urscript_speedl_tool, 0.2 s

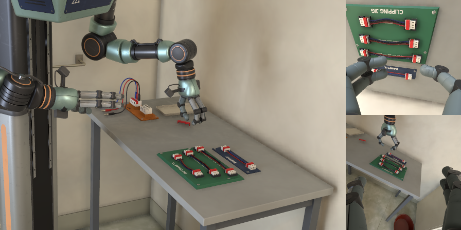R -157 456 1286, 78 29 56, 62 -45 -64, 126, tips 0 -75 146, 12 74 147, -12 74 147. L 101 604 1599, 19 98 -7, -46 15 88, 50, tips 0 35 130, 12 -33 132, -12 -33 132. Base. Camera 736, 2 34 94, 100 -6 0

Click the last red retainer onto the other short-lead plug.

halt
